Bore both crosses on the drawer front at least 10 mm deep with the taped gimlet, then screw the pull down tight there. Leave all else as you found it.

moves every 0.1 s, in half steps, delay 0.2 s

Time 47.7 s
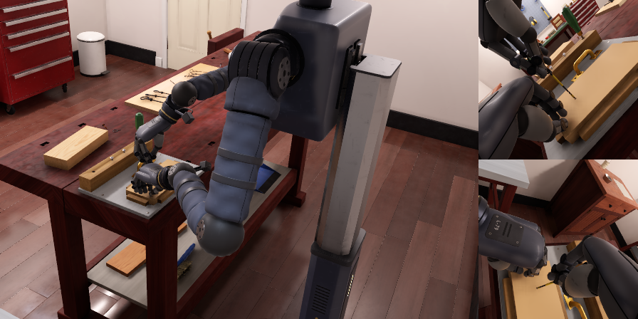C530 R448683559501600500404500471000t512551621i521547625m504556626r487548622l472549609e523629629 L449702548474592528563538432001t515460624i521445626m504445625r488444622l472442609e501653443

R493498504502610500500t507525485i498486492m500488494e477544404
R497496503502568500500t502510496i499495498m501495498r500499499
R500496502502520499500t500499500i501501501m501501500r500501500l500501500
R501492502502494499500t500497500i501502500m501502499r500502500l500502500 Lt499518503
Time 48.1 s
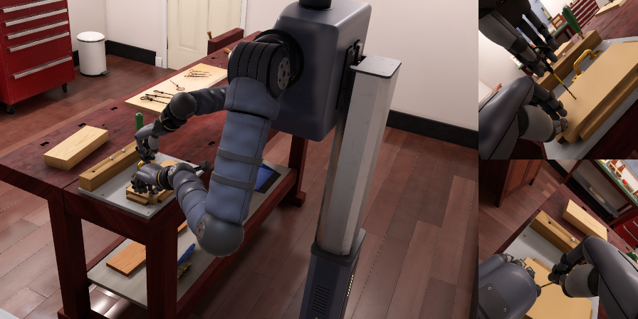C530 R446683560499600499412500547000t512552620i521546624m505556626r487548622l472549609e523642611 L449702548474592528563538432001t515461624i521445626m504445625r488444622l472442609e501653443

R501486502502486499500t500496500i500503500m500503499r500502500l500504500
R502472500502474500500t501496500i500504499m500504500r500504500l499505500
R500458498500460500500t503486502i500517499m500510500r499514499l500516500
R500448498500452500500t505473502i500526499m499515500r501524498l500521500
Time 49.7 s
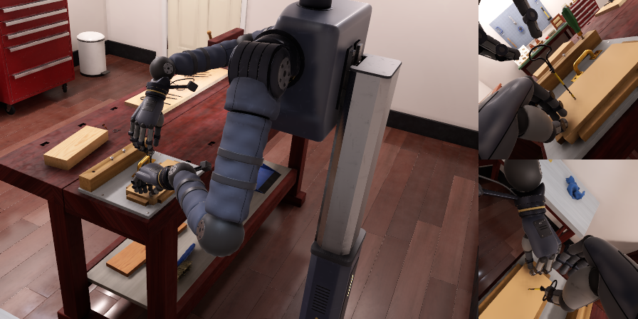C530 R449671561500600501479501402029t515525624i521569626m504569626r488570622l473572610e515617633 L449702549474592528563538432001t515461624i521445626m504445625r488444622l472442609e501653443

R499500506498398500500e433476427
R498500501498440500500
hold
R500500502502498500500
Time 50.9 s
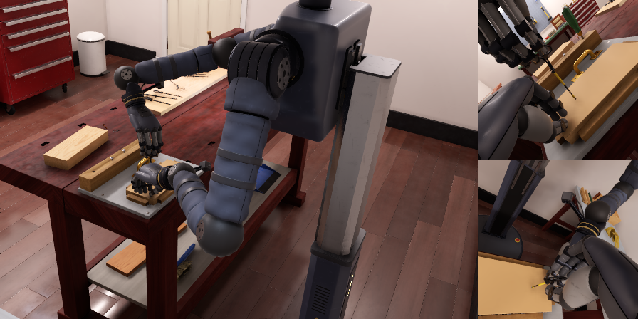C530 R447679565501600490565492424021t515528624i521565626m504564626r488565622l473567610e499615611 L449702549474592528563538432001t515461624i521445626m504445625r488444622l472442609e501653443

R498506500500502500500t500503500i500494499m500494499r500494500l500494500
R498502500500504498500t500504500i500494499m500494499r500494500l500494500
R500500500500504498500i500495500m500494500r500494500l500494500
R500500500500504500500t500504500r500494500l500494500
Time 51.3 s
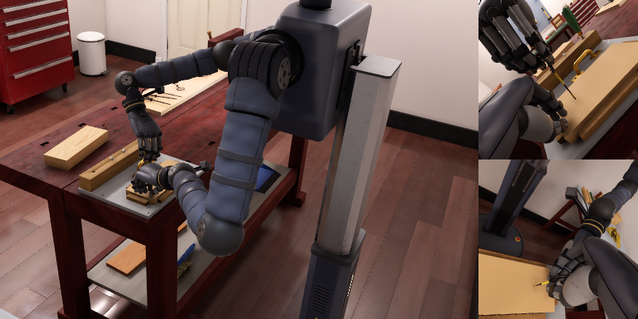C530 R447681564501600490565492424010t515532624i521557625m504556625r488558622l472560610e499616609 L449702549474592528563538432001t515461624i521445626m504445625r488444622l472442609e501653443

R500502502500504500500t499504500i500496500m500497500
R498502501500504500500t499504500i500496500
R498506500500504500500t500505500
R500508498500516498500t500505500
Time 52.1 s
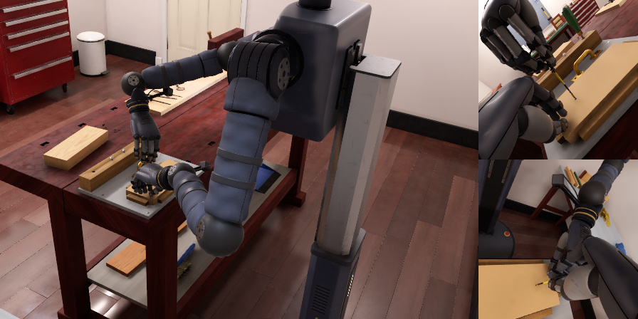C530 R448683564501600493539494408000t514539625i521549625m504551625r488551622l472553610e503619615 L449702548474592528563538432001t515461624i521445626m504445625r488444622l472442609e501653443

R506498485504592499500t508535478i498482490m501489494
R504496482502584500500t509532480
R502496482501580502500t510533480m502489495e537512525 Lt501517503
R500496484500578502500m502489494e537526511
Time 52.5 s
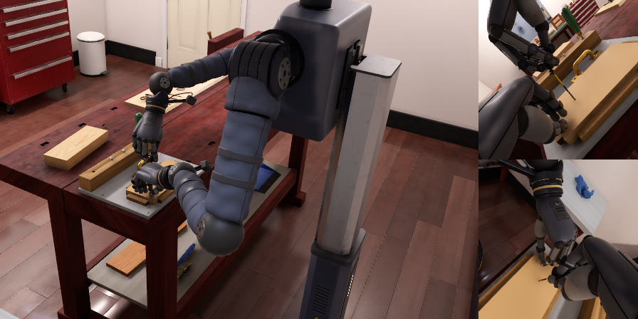C530 R449684564501600500469501405000t511546621i520542622m503548624r488547622l472549610e516621630 L449702549474592528563538432002t514462624i521445626m504445625r488444622l472442609e501653443

R497496485498580501500m502488494 Lt501517503
R497496487498586501500i498484491m502487493
R495496485499592504500
R493496484499600504500t509532480i498483490 Lt501516503
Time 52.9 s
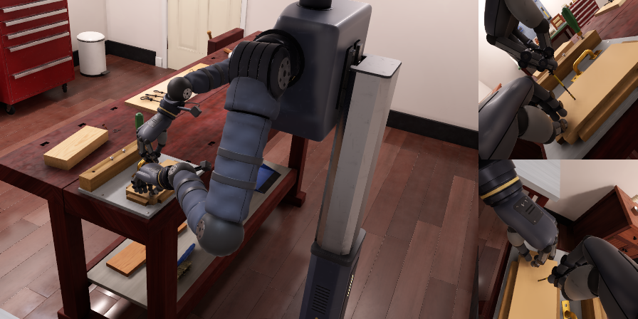C530 R450684562501600501421502439000t512546621i520543623m504549625r488547622l472549610e523625633 L449702549474592528563538432002t514461624i521445626m504445625r488444622l472442609e501653443

R491494486497606503500
R489494487497608503500 Lt502516504
R486494491499610504500e479546395
R485494492501610504500e469530388
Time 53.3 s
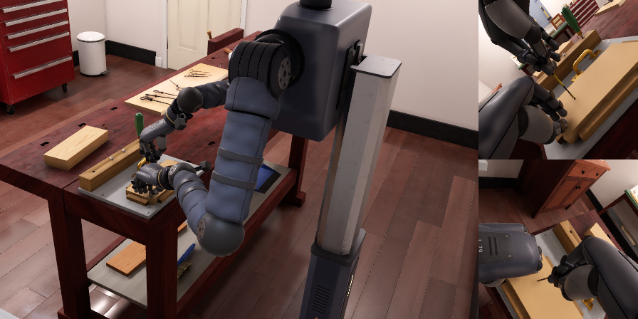C530 R450684560502600500400502508000t512547621i520543623m504549625r488547622l472549610e527639621 L449702549474592528563538432001t514461623i521445626m504445625r488444622l472442609e501653443

R485494494501610504500t510531481m502486492e460514388
R487494495501588504500t506519491i499490495m501492496e457494422
Rt501502500i500499500m500499500e468486472
R493492503503506503500t500499500i500501500m500501500r500502500l500502500e482486508 Lt501517503
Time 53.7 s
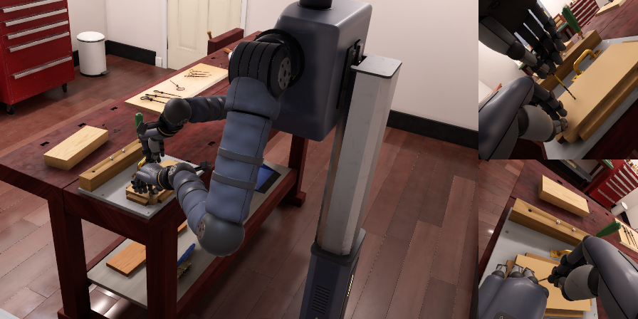C530 R448684559501600498436502576000t512547621i520543623m503549624r488547622l472549610e522647599 L449702548474592528563538432001t515460624i521445626m504445625r488444622l472442609e501653443

R495486503503490503500t501498500i500502500m500503500r500503500l500503500e487486520
R496476501503480503500t501497500i500505501m500503500r500505500l500504500e489484528 Lt500518503
R498458500501468502500t503493500i501513501m500509500r500511500l500510500e494482542
R502448500500458500500t505482501i501524500m501516500r500522501l501515500e497480549
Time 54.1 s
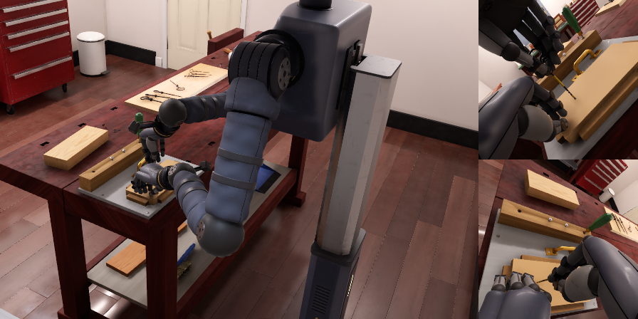C530 R448683559501600500439501579000t509542622i520544623m503553625r488549622l472551610e518644597 L449702548474592528563538432001t515461624i521445626m504445625r488444622l472442609e501653443

R504446501500456500500t507474500i501530498m502519498r500523500l500521500e499478549
R505458503500442500500t505489501i500509500m502504497r500504499l500506500e506474561
R503480505500414500500t501497500i500503501m501502499r500500499l500505499e521468587
R504498507500394498500t499506500m500497500e532458602
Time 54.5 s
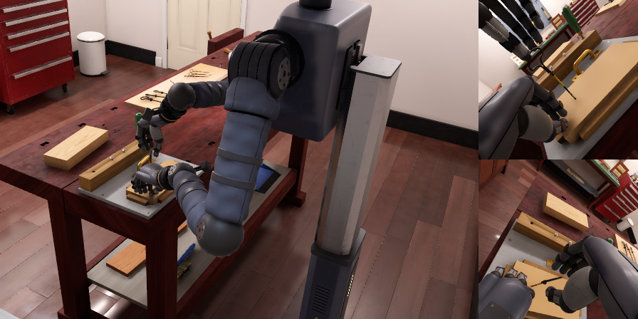C530 R448672559500600500418500557036t515520624i522571624m504572625r488572622l472570610e517640607 L449702548474592528563538432001t515461624i521445626m504445625r488444622l472442609e501653443

R506504508500386498500t499504501
R504502509498390500500m500498501l500501500
R502502509498398500500
R498502508498406500500m500499500
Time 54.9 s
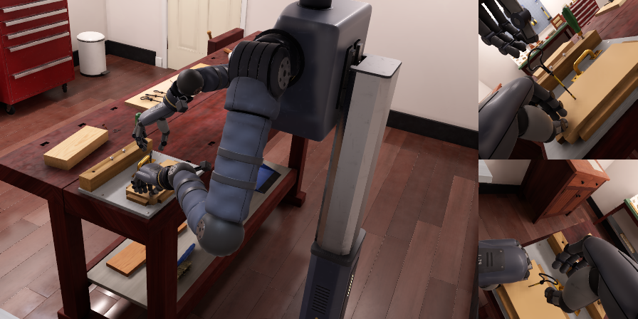C530 R449671560500600501402500483031t515524624i521569625m504570625r488569622l473571609e522631626 L449702549474592528563538432001t515461624i521445626m504445625r488444622l472442609e501653443

R496502507498412500500
R496500509498416500500e472446514
R496502509499418498500e466460498
R492502508499416498500
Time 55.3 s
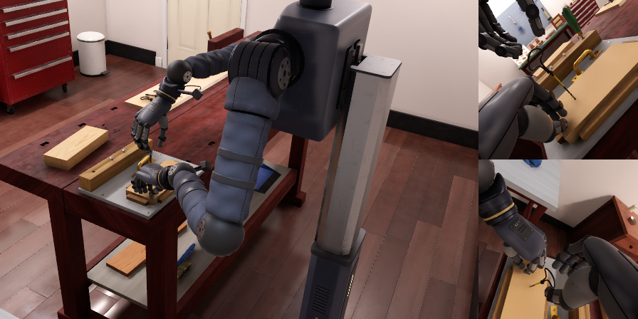C530 R450671561499600501435500424029t515524625i521569625m504569625r488569622l472572609e521619636 L449702549474592528563538432001t515461624i521445626m504445625r488444622l472442609e501653443

R493502504498412500500
R491500504500406500500
R491502504500394500500
R491502502500386500500
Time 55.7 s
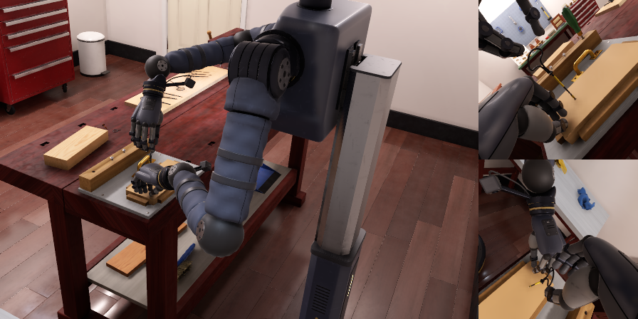C530 R449671563500600500494500400029t515525625i521569625m504569625r488569622l472572609e513614632 L449702549474592528563538432001t515461624i521445626m504445625r488444622l472442609e501653443

R490502500500384500500e422464396
R490500500502384499500e428456387
R488500499502384500500e441462382 Lt500517502
R492500498502410500500
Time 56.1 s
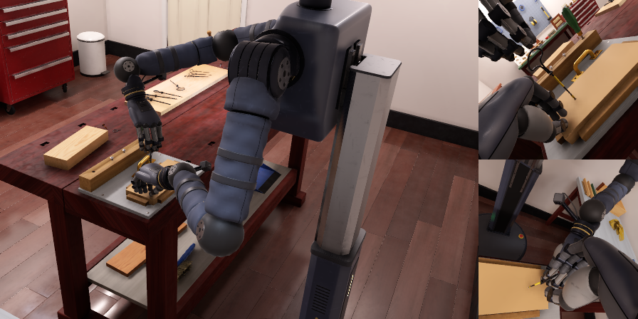C530 R447671563499600499570500428029t515525625i521569625m504569625r488569622l472572609e498610614 L449702549474592528563538432001t515461624i521445626m504445625r488444622l472442609e501653443

R496500501502456499500
R499502504
hold
Lt500517504
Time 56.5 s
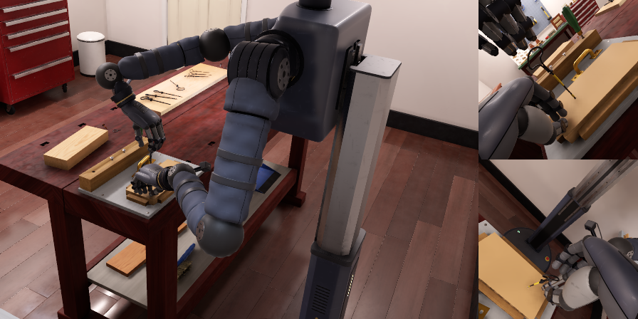C530 R446671563500600499596499472029t515525625i521569625m504569625r488569622l472572609e490605596 L449702548474592528563538432001t515461623i521445626m504445625r488444622l472442609e501653443

hold
R499504498 Lt501516504
R505520495503500503500
R512538493t500506499i500497500m500496500r500496500l500496500
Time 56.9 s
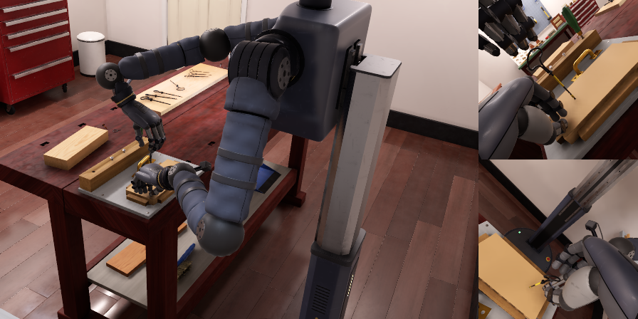C530 R446671563500600500596500472029t515525625i521569625m504569625r488569622l472572609e489605596 L449702549474592528563538432001t515461623i521445626m504445625r488444622l472442609e501653443

R511544496501500502500i500490500r500495500l500495500 Lt500516504
R502540500t500506499i500496500m500496500r500495500l500495500
R498528501t500504500i500496500m500495500r500495500l500495500
R498516500i500496500r500495500l500495500 Lt501516503
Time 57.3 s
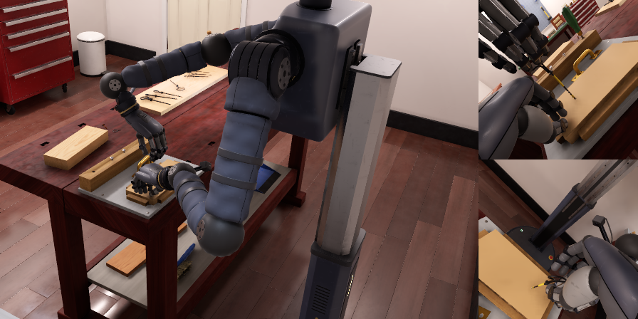C530 R448678562498600502596502472020t515529624i521563625m504565625r488565622l472568609e491608596 L449702549474592528563538432001t515461624i521445626m504445625r488444622l472442609e501653443

Rt500502500i500496500m500495500r500495500l500495500
R500504502500502500500t499503500i500496500m500495500r500495500l500495500
R498502501500504500500t499504500i500496500m500495500r500495500l500495500
R498502500500504500500i500496500m500495500r500495500l500495500
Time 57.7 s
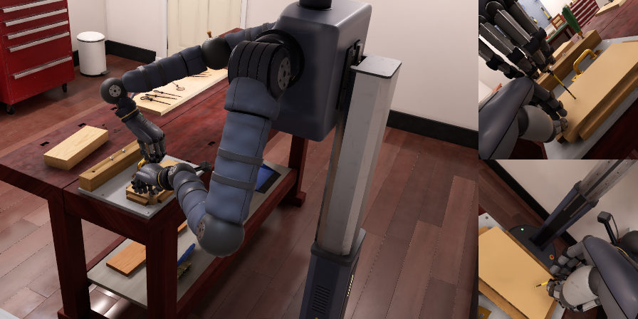C530 R448681562498600502596502472012t516533624i521559625m504560625r488559622l472561609e491610594 L449702548474592528563538432001t515460624i521445626m504445625r488444622l472442609e501653443

R498500500500504500500t500504500i500495500m500495500r500494500l500495500
R498500501500504500500t500504500i500495500m500501500r500500499l500496500
R498504501500504500500t500504500i500495500r500502499
R497506503500512500500t500504500m500501499
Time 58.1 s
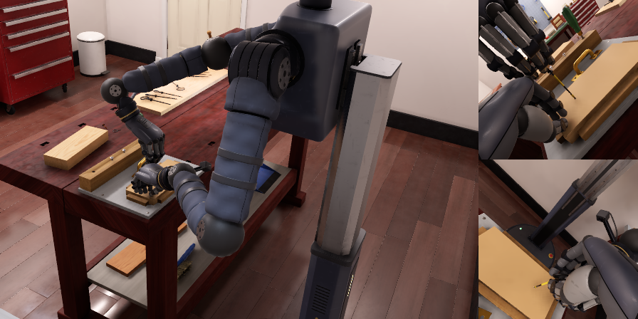C530 R448681562499600502595502469003t515537624i522554625m504556626r488554622l472555609e491610594 L449702548474592528563538432001t515460624i521445626m504445625r488444622l472442609e501653443

R501508506498550500500t500504500e515510549
R504508509496592499500t501509497i499495498m500496499r499500500l500497500e536520595 Lt500518504
R506506510496612499500t503523489i498487494m500492497r500498499e557528616
R507502506498616500500t506535479i497479489m500487494r500496499e571528617 Lt499518503
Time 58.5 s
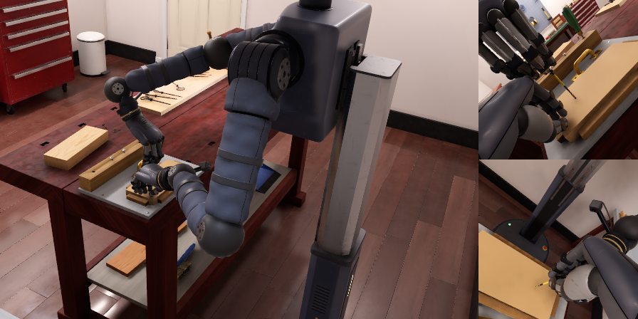C530 R448683562499600502584502446000t515541625i522551626m504558625r488556621l472553609e493611598 L449702548474592529563539432000t516460624i521445626m504445625r488444622l472442609e501653443

R508502500498616500500t508536477i498478488m501484492r501496498e577524608
R508500494498616500500t509533480m502483492
R507498489498604501500t510529482m502483491r500498499
R507498487498590501500t510530482m501482490
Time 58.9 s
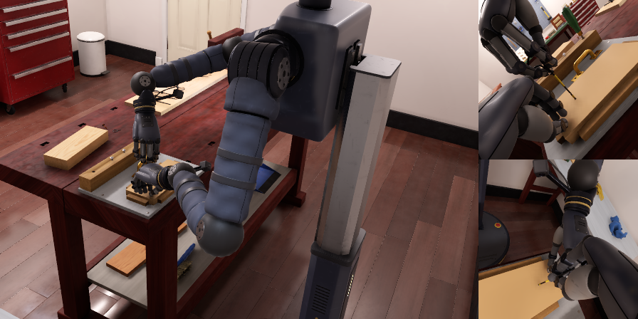C530 R449683563500600501514501401000t511548621i521544623m503559626r488552620l472550609e506616622 L449702549474592528563538432001t515461624i521445626m504445625r488444622l472442609e501653443

R503498486498584500500t511530481i499485491
R499498485498580500500m502484492e528512519
R498498483498576500500e528528504
R496496483498576501500e527544490 Lt501516503
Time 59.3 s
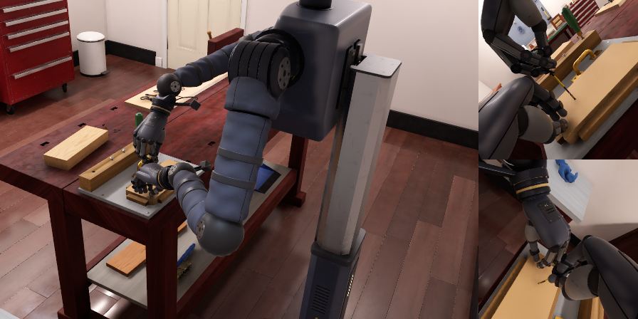C530 R450684562500600501449501414000t511548621i520543622m503557625r488551619l472550609e517617634 L449702549474592528563538432002t514461624i521445626m504445625r488444622l472442609e501653443

R491496484498584501500t512530481m503489494
R487496485500594502500
R483496486500604502500
R480496487499612504500
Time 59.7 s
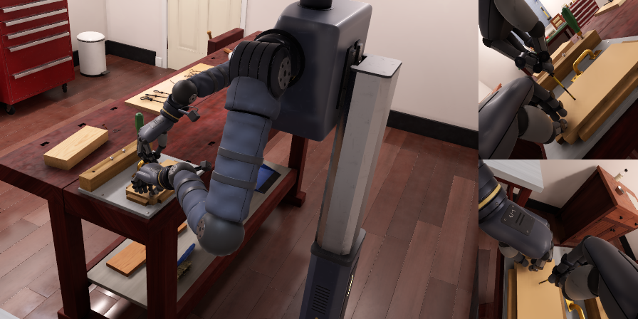C530 R450684560501600500409502458000t511548621i520543622m503554624r488551619l472550609e523626632 L449702549474592528563538432001t514461624i521445626m504445625r488444622l472442609e501653443

R478496491501616504500e479556397 Lt502516504
R477494495501616502500t512528484i499486492m501490495l500499500e468540390
R478494497501580504500t506513494i500494497m500495498e476522418
R484494498t501500500i500501500m500501500l500501500e489506467
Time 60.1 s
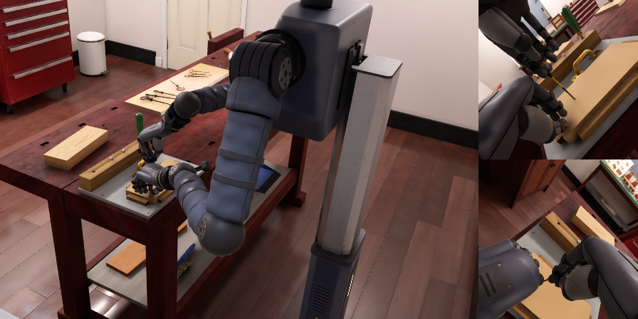C530 R448684559501600500407501537000t510548621i520543622m504554624r488551619l472550609e523640615 L449702549474592528563538432001t514460624i521445626m504445625r488444622l472442609e501653443

R490490500499500504500t500498500i499502500m500502500r500502500l500503500
R494484501500488502500t500498500i498504500m500503500r500504500l500504500
R496472499500476502500t501497500i500504500m500503500r500505500l500505500
R499462496500462500500t504489501i500516502m500509500r500511501l500511500
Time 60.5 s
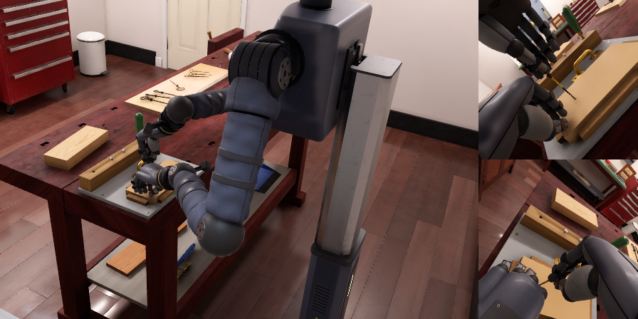C530 R447683559500600500417500556000t509545621i520544622m504556624r488552619l472552609e520643605 L449701548474592528563538432001t515460625i521445626m504445625r488444622l472442609e501653443

R500452498500454500500t506477502i500528502m501516499r500517502l500517500
R504448501500452500500t507481502i500521502m501509499r500509502l500513501
R507466504500432500500t503491501i500509501r500506502l501509500e507462567 Lt500517502
R509488504500404500500t501500501i500499501m500497501e517448586
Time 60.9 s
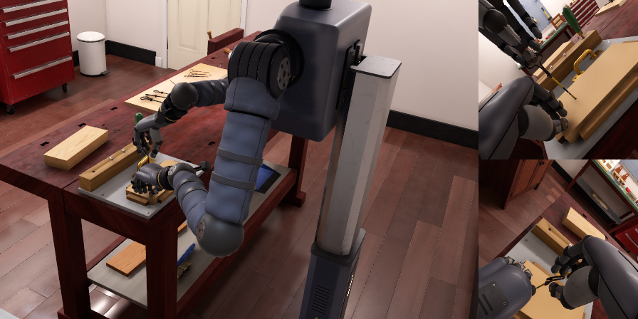C530 R447675558500600500405500531025t513528624i520567625m504570624r488566620l472566609e520640612 L449702548474592528563538432001t515460625i521445626m504445625r488444622l472442609e501653443

R509500506500392500500t499503500i500497500r500502500
R509500506498396500500 Lt500518503
R506500508498402500500t500501500 Lt500517503
R504502509498408500500
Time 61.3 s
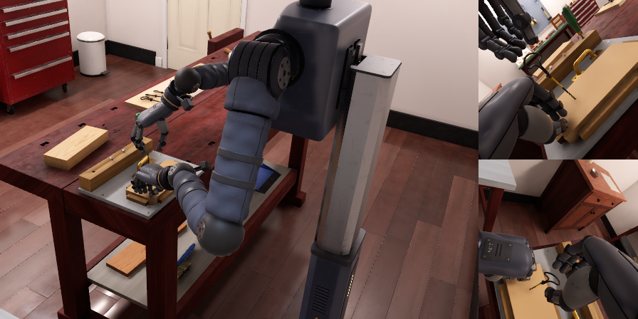C530 R449671559500600501407500463030t515524624i521569625m504569625r488569621l473572609e522629628 L449702549474592528563538432001t515461624i521445626m504445625r488444622l472442609e501653443

R502502509499414498500
R500502508500414498500
R498502510500412500500
R500502510498412500500 Lt501516504
